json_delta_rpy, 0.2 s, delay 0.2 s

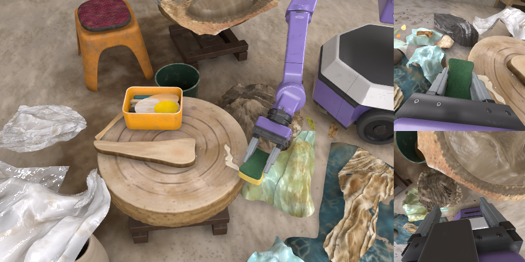R 555 62 465, 0 0 -100, 0 -100 0, 94. L 411 696 297, 25 78 -57, 95 -30 0, 50. Camera 397 1337 1107, 19 -65 -74, -96 -27 0

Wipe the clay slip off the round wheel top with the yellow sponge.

{"left": {"position": {"x": 14.1, "y": -3.9, "z": 0.0}, "rotation": {"roll": -0.1, "pitch": -0.1, "yaw": 3.1}, "grip": 0.50}}
